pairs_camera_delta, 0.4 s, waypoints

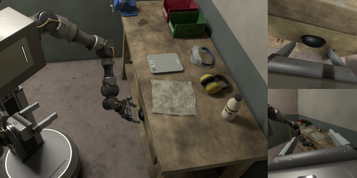R -322 80 956, 64 -51 57, 75 27 -61, 110. L 16 153 1638, 71 33 62, 18 77 -62, 110. Camera 1406, 6 -64 -77

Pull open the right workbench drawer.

R: position x=+0 y=+0 z=+0 | L: position x=+21 y=+8 z=+14 rotation rx=-0.1 ry=+0.2 rz=+0.3
